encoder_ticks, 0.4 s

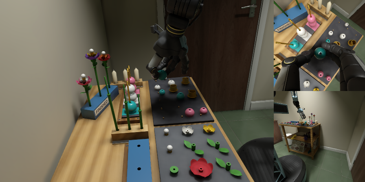R joints -14 35 17 117 119 -38 33, 655 189 950, 30 -29 -91, -69 -72 1, 34, tips 0 -27 175, 30 15 175, 0 30 179, -30 96 176. Torso joints 553. Base. Camera 573 910 1252, 22 -86 -46, -97 -20 -10
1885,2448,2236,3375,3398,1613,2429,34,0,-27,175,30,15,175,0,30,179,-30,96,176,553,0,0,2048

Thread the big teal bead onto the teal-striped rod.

1881,2486,2288,3220,3480,1506,2328,20,0,-17,172,30,16,175,0,13,174,-30,95,176,553,0,0,2048
